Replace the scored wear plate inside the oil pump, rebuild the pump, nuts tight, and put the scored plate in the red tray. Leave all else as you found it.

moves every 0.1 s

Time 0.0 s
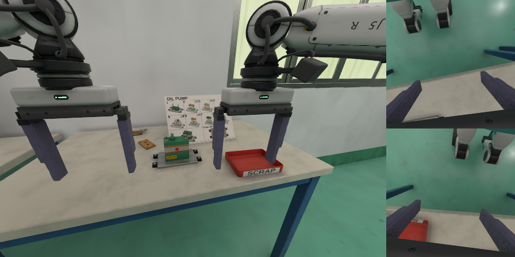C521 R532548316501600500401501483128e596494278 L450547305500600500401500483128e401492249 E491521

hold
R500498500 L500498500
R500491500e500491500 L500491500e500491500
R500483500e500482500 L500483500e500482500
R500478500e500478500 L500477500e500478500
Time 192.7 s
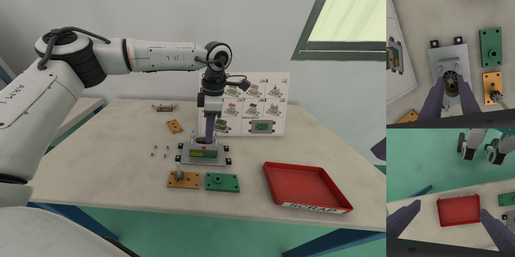C538 R594541278500600500408500540128e617493209 L515583341500600500493500400028e443513321 E524538

L500512500
L500505500
hold
hold
L500500500500500500472
hold
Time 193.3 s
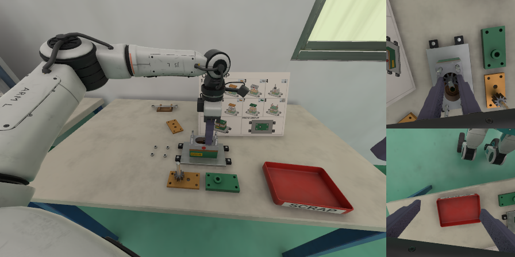C538 R594541278500600500408500540128e617493209 L515586341500600500493500400028e443515321 E524538

hold
hold
hold
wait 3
L500489500
L500477500
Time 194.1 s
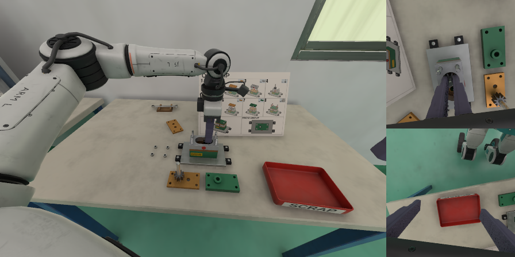C538 R594541278500600500408500540128e617493209 L515584341500600500493500400011e442514321 E524538

L500470500
L499471498
L496476493
L491484485
L483494474e480491495
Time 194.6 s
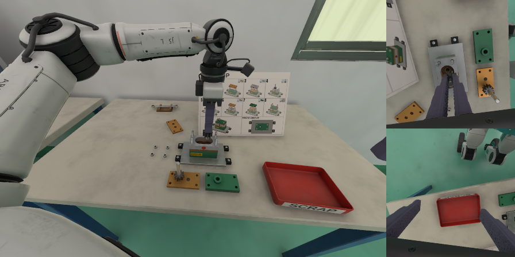C538 R594541278500600500408500540128e617493209 L513571337500600500493500400011e440508319 E524538

L478503464500501501500
L476510460
L476514461
L478516465
L482517470498501500500
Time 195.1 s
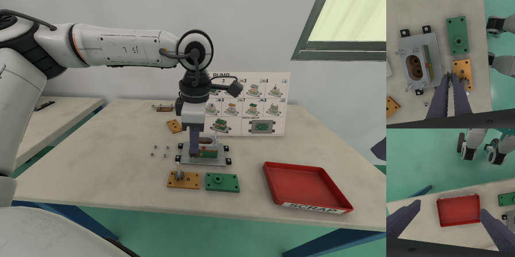C538 R594541278500600500408500540128e617493209 L502575319500600501492501400011e426508317 E524538

L487518479e488504499
L492517487
L496510493
L499503498500500500500
hold
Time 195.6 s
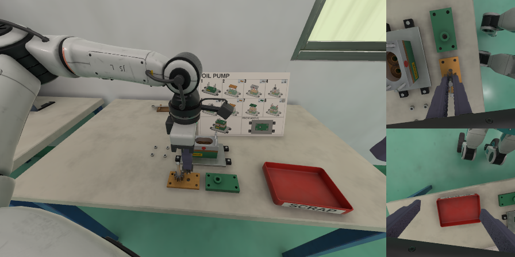C538 R594541278500600500408500540128e617494209 L497583310500600500491500400011e422510316 E524538

hold
L500511500
L500522501500499500500
L500523501
L500517500
